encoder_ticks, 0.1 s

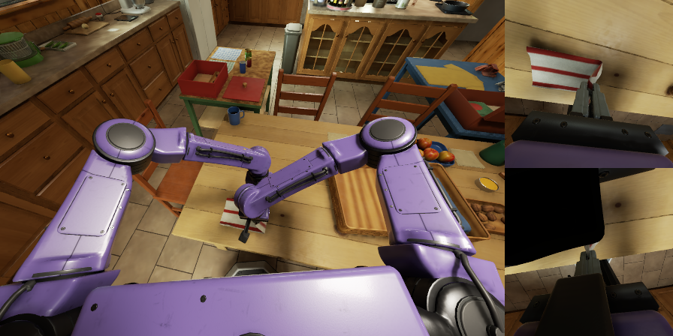R joints 96 17 61 121 -78 -83 141, 323 -33 151, 7 -10 -99, -21 -97 8, 4. L joints 101 2 56 87 -50 -65 -100, 424 -55 150, -10 -6 -99, -19 -98 8, 10. Torso joints 839. Base. Camera 122 -5 783, 57 -4 -82, -6 -100 0
3145,2244,2738,3427,1158,1104,3655,4,3193,2069,2682,3042,1477,1309,910,10,839,0,0,2048

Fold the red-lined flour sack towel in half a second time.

3158,2266,2726,3447,1160,1105,3677,2,3176,2043,2700,3013,1481,1293,893,6,838,0,0,2066
